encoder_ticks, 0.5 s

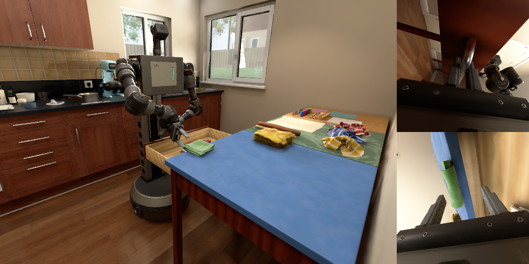R joints 64 18 -111 107 -72 -102 93, 541 -144 855, 94 -3 -34, -34 1 -94, 70. L joints -2 24 -97 94 69 6 -72, 271 41 757, 87 -48 -10, 10 -1 99, 12. Torso joints 769. Base. Camera 1320 -783 1266, -68 65 -33, 69 73 2
2774,2255,780,3265,1233,883,3105,70,2027,2316,940,3123,2831,2115,1229,12,769,0,0,2048

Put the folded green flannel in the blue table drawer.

2839,2219,694,3232,1271,942,3152,70,2028,2318,937,3133,2831,2107,1213,0,768,0,0,2048
